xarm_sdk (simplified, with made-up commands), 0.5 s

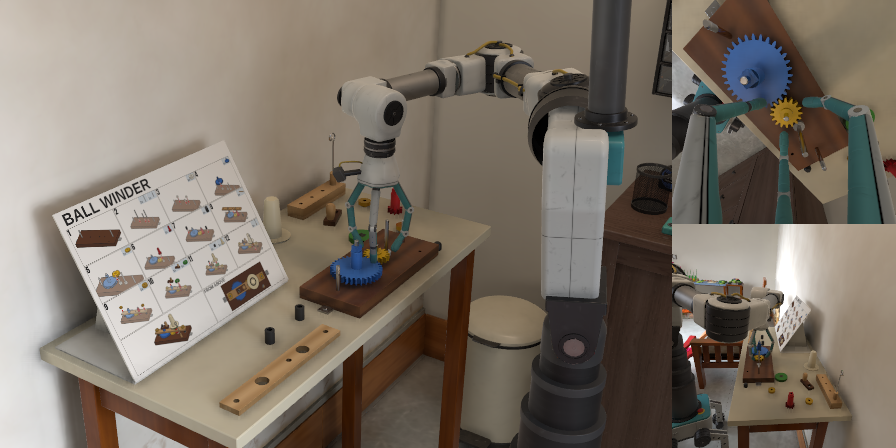R 388 -252 56, 0 1 -100, 9 -100 -1, 63, tips 0 -37 199, 33 19 200, -33 19 200. Base. Camera 63 1324 869, 23 -88 -43, -97 -25 1
arm.set_servo_cartesian([387.9, -252.4, 56.4, -179.6, -0.1, 5.1])
arm.set_gripper_position(307)
arm.move_thumb(0.0, -37.0, 199.3)
arm.move_index(33.3, 19.5, 199.6)
arm.move_middle(-33.2, 19.3, 199.5)
base.move(0.0, 0.0, 0.0)

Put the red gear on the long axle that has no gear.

arm.set_servo_cartesian([388.2, -254.9, 91.7, -179.7, -0.1, 5.1])
arm.set_gripper_position(238)
arm.move_thumb(0.0, -29.0, 199.3)
arm.move_index(25.2, 14.7, 199.7)
arm.move_middle(-25.8, 14.9, 199.6)
base.move(-0.1, 0.0, 0.0)
